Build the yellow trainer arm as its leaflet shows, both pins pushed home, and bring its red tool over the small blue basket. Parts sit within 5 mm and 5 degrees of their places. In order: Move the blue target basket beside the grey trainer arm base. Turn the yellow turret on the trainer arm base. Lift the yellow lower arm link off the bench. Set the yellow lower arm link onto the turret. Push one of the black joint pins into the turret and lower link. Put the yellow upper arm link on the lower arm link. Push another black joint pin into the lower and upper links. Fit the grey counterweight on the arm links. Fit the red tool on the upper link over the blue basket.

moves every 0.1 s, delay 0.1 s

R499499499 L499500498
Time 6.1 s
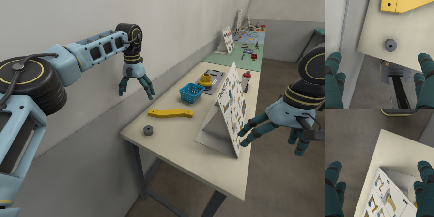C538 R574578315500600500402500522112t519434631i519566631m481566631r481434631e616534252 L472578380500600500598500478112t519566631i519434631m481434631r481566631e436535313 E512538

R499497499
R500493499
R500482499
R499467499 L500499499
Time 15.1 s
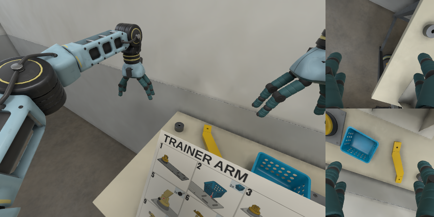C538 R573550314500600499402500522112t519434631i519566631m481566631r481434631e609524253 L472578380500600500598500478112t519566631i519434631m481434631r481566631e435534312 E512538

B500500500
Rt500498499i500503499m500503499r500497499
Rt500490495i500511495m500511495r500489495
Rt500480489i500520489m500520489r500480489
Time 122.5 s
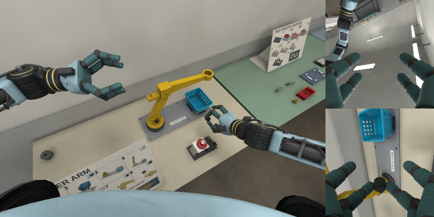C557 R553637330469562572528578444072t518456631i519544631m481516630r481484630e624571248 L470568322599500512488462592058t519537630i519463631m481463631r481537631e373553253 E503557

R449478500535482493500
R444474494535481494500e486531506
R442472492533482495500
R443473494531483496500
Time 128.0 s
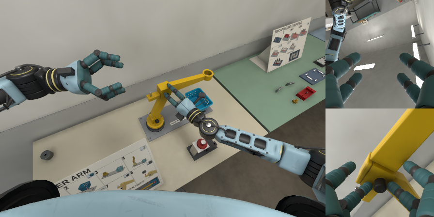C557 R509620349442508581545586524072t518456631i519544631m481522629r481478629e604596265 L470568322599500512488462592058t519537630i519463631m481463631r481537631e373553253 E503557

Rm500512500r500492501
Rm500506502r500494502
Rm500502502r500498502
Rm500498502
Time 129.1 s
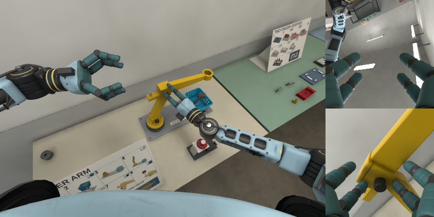C557 R509620349442508581545586524072t518456631i519544631m481529631r481472632e604596265 L470568322599500512488462592058t519537630i519463631m481463631r481537631e373553253 E503557

R504500492r500477497 L488504500499500504500t500502500
R508499483r500489499 L473509500499500508500
R512499474m500503500r500499500 L457515499498500512500
R514499471r500504501 L442521498497500515500e498494477
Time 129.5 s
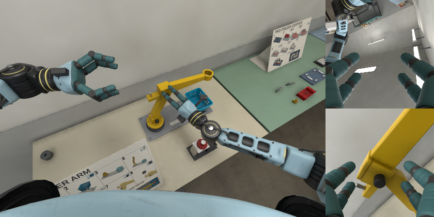C557 R512620344442508581545586524073t518455631i519544631m481544631r481450630e607595261 L461571322599508513491462592062t519539630i519462631m481461631r481539631e373551248 E503557

R513500473 L434526496497500517500e498496479
R509500482 L430529495497500518500
R505500491r500502500 L430531494497500519500
R502500496 L430534492496500520500
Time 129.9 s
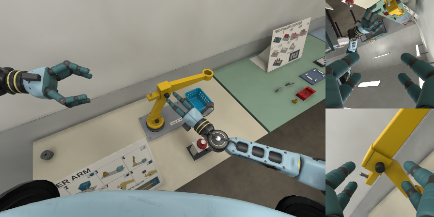C557 R515620337442508581545586524073t518455631i519544631m481545631r481454631e611593257 L436581322595529513499464593062t519539630i519461631m481461631r481539631e373549241 E503557

L431535490496500520500
L433537488496500520500
L434538487497500521500
L436540486497500521500
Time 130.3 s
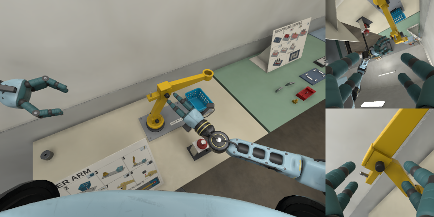C557 R515620337442508581545586524073t518455631i519544631m481545631r481455631e611593257 L411595318585551511506469595062t519539630i519461631m481461631r481539631e373548238 E503557

L437542486497500522500
L439544485496500522500
L440546485496500523500
L442548484496499523500
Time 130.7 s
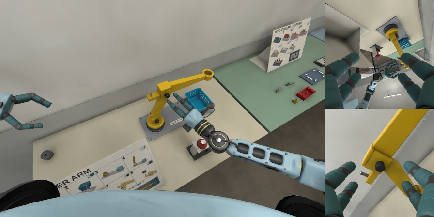C557 R515620337442508581545586524073t518455631i519544631m481545631r481455631e611593257 L388611313569572509513476596062t519539630i519461631m481461631r481539631e373547239 E503557

L443549484497499524500e499505505
L446551483497499524500e499507507
L447553483497500525500
L450556483496500526500
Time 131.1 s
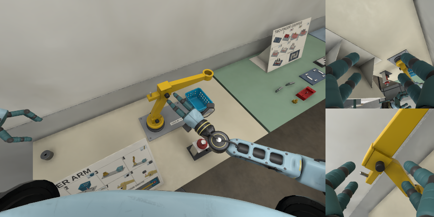C557 R515620337442508581545586524073t518455631i519544631m481545631r481455631e611593257 L370628308550586507517483597062t519539630i519461631m481461631r481539631e373549241 E503557

L453559483496499526500
L458561484497499527500
L464562485497499527500
L475558489498500524500
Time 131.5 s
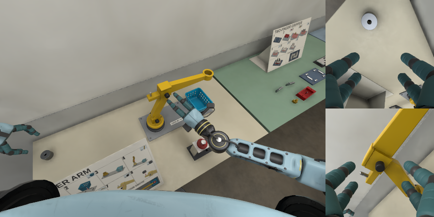C557 R515620337442508581545586524073t518455631i519544631m481545631r481455631e611593257 L351652302518598502520495598062t519539630i519461631m481461631r481539631e373553248 E503557

L484552492498500519500
L492540495499500512500
L497529497500500507500
L500516499
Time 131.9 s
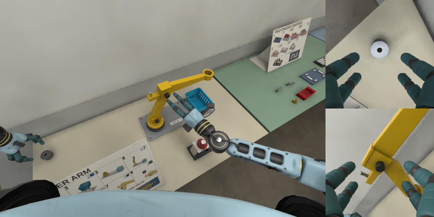C557 R515620337442508581545586524073t518455631i519544631m481545631r481455631e611593257 L346667300502600500520500598062t519539630i519461631m481461631r481539631e374558253 E503557

hold
L501502499
hold
hold
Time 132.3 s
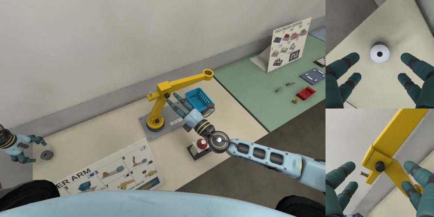C557 R515620337442508581545586524073t518455631i519544631m481545631r481455631e611593257 L346670300500600500520500598062t519539630i519461631m481461631r481539631e374560255 E503557

hold
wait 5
L501501500t500496500i500505500m500505500r500495500
L501504500t500488499i500517498m500517498r500483498
L501511499t500495501i500508500m500508500r500492500
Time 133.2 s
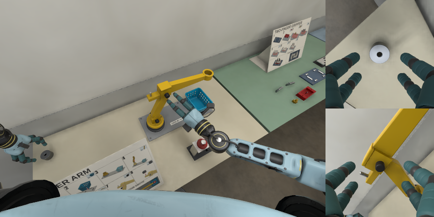C557 R515620337442508581545586524073t518455631i519544631m481545631r481455631e611593257 L346671301500600500520500598053t519535630i519466631m481466631r481534631e375561255 E503557

L501518498t500486498i500519496m500520496r500481496
L502525498500499500500t500504501i500493501m500494501r500507501
L502528499r500508501
L501528499m500488502
